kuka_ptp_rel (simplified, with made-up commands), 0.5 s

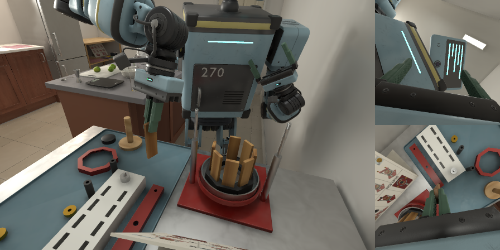R joints 134 44 -119 110 93 -82 106, 471 -267 1115, 20 -20 -96, -71 -70 0, 7. L joints -2 12 -10 140 -32 62 -137, 193 113 1235, -18 -58 79, 57 59 56, 110. Torso joints 502. Base. Camera 850 -213 1337, -86 7 -50, 7 100 3

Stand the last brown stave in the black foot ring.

R: PTP_REL {A1 1.94, A2 -13.05, A3 4.60, A4 4.85, A5 8.51, A6 -2.68, A7 26.04}
R: GRIP(0.0)
L: PTP_REL {A1 0.17, A2 -0.01, A3 -0.01, A4 0.04, A5 -0.03, A6 -0.10, A7 0.07}
